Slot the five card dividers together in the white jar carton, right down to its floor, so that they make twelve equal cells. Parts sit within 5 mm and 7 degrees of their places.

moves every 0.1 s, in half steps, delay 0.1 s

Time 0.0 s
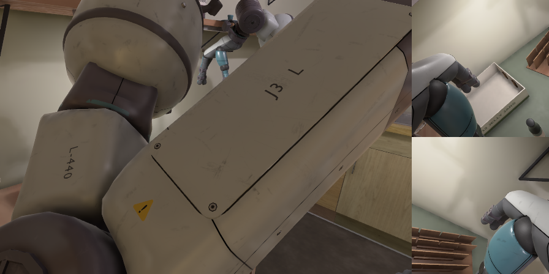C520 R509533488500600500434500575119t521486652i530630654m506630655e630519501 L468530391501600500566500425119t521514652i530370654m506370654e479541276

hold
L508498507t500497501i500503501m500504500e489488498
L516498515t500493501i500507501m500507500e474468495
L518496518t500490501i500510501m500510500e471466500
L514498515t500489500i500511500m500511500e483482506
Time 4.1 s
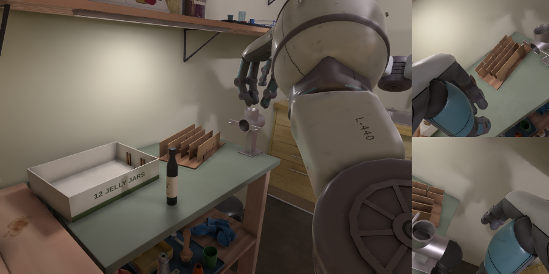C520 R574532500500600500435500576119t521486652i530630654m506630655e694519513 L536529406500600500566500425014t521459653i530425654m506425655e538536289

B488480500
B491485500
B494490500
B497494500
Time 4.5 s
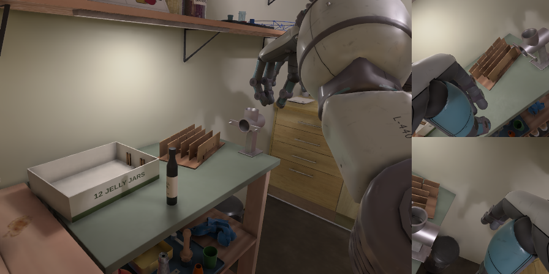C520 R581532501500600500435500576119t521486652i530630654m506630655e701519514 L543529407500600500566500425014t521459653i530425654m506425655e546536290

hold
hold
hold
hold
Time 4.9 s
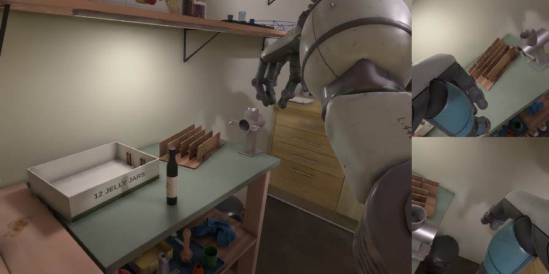C520 R581533501500600500435500576119t521486652i530630654m506630655e702519514 L543529407500600500566500425014t521459653i530425654m506425655e546536290

hold
L490506512500498500500
L480514529500496500500
L462524551500494502500
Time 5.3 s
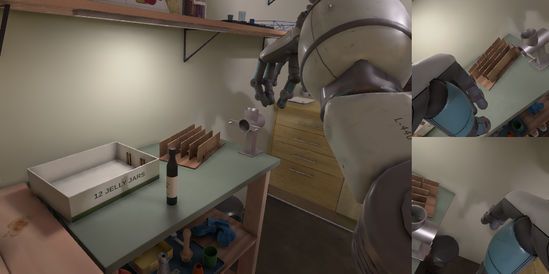C520 R581532501500600500435500576119t521486652i530630654m506630655e702519514 L540531411501600500567499426014t521459653i530425654m506425655e546536293

L448532569502492502500
L440536581502490502500
L439538585502488502500
L440540587503488503500
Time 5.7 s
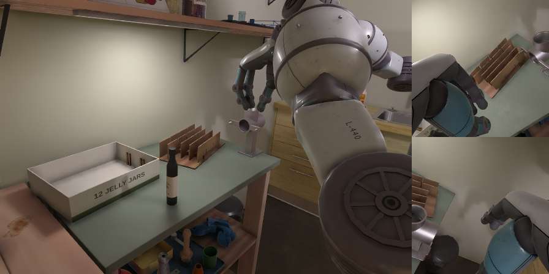C520 R581533501500600500435500576119t521486652i530630654m506630655e702519514 L530537425500600500571500430014t522459653i530425654m506425655e544541306

L438540588503488503500
L437540586503488503500
L437540586503488503500
L437542586503488503500
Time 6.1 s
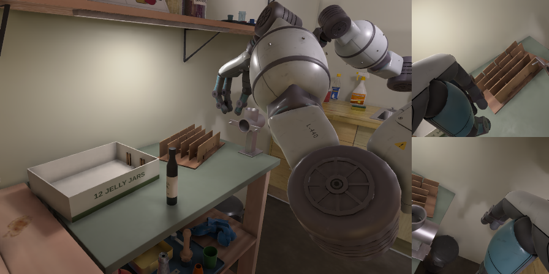C520 R581533501500600500435500576119t521486652i530630654m506630655e702519514 L518545442499600501577501436014t522459653i530425654m506425655e543545322

L437540586503490503500
L437540586503490503500
L437540586503488505500
L438540588505488505500
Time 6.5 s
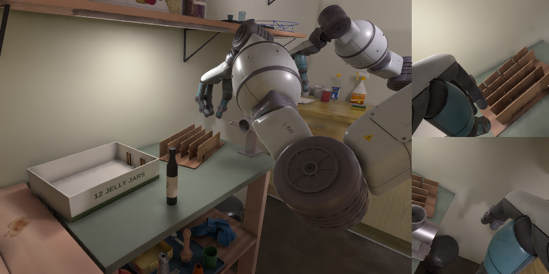C520 R581533501500600500435500576119t521486652i530630654m506630655e702519514 L505553460498600501581503442014t522459653i530425654m506425655e544547339

L438540588505488503500
L438542588503488503500
L435540586503488503500e504490581
L437540586503488505500e504484581
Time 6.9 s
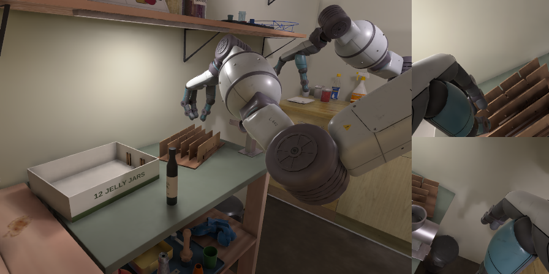C520 R581533501500600500435500576119t521486652i530630654m506630655e702519514 L493561477496600502586504449014t522459653i530425654m506425655e545546356

L437540584503488505500
L444538578503490503500
L450534569503492503500
L462524551503494503500
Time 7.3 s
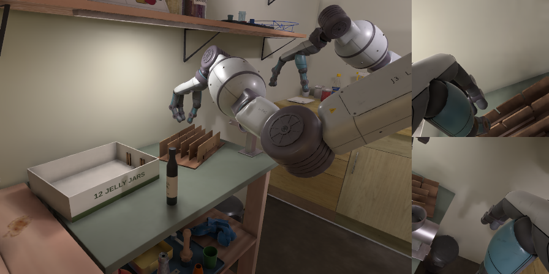C520 R581533501500600500435500576119t521486652i530630654m506630655e702519514 L481568493495600502589506455014t522459653i530425654m506425655e547542373

L475516534503494503500
L487508517
hold
hold
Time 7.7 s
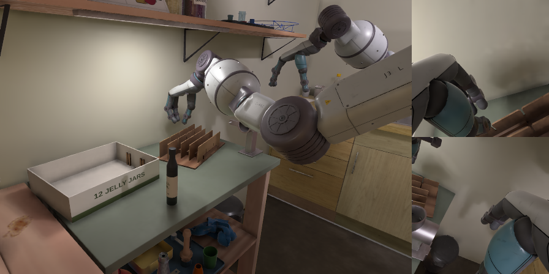C520 R581533501500600500435500576119t521486652i530630654m506630655e702519514 L478570498494600503590507457014t522459653i530425654m506425655e548540378

hold
L498512500
L497526503
L499540504
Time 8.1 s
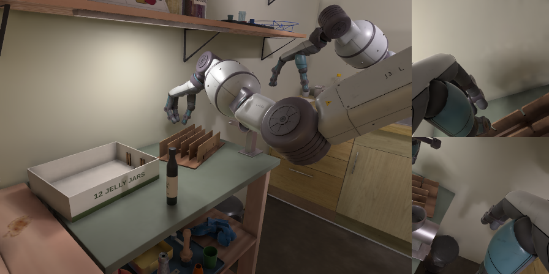C520 R581533501500600500435500576119t521486652i530630654m506630655e702519514 L477573498493600503590507457014t522459653i530425654m506425655e548541378

L499544504500502502500
L500542502
L500538500t500498500i500501500m500503500
L500530500t500495500i500505500m500506500
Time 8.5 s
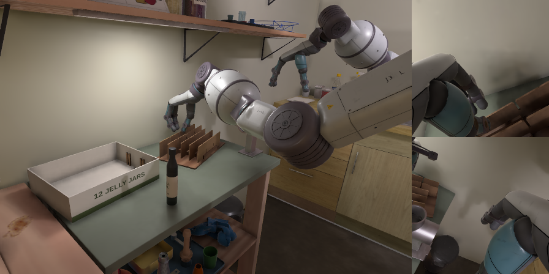C520 R581533501500600500435500576119t521486652i530630654m506630655e702519514 L477581498493600504590508456013t522459653i530425654m506425655e550543378

L502526500t500495500
L502516500t500495500i500505500m500506499e499502496
L504506499t500495500i500505500m500506500
L502500498t500496500i500505500m500505500
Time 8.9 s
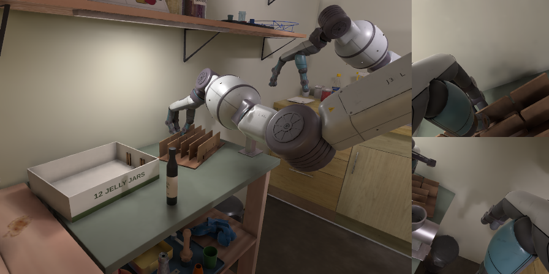C520 R581533501500600500435500576119t521486652i530630654m506630655e702519514 L477584498492600504590508456002t522453653i530431655m506432655e550544377

Lt499500500i500505500m500500499
Lt500495498i500502499m500501498
Lt501490497i500503498m500503498
Lt501486495i500505497m500504498
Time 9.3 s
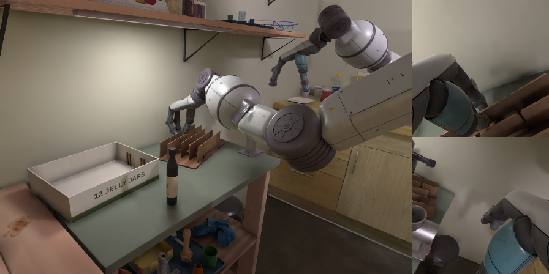C520 R581533501500600500435500576119t521486652i530630654m506630655e702519514 L478585498492600504590508456000t522452653i530433655m506433654e551544377

L500490500t501488496
L500472500i500507497m501505498
L497442497
L494414491
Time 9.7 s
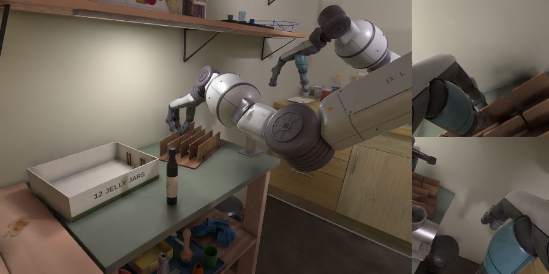C520 R581533501500600500435500576119t521486652i530630654m506630655e702519514 L478579498492600504590508456000t522451653i530433654m506433654e549543377

L480404476
L462412451500502498500e462472466
L447440426500506498500e458478442
L435466412500506500500e464486428
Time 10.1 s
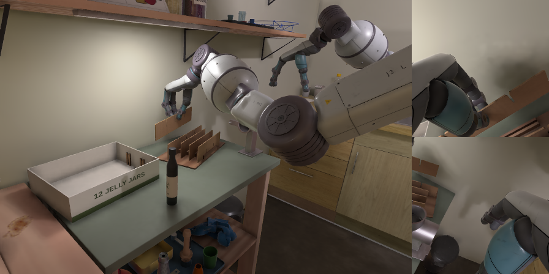C520 R581533501500600500435500576119t521486652i530630654m506630655e702519514 L470562487493600504589508454000t522451653i530433654m506433654e543538371

L432488405500506500500e470492423
L431498403500506500500
L431500403500508500500
L432500405500508498500
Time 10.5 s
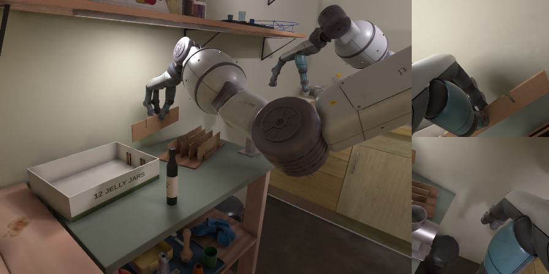C520 R581533501500600500435500576119t521486652i530630654m506630655e702519514 L458561470493600504587509451000t522451653i530433654m506433654e537537355

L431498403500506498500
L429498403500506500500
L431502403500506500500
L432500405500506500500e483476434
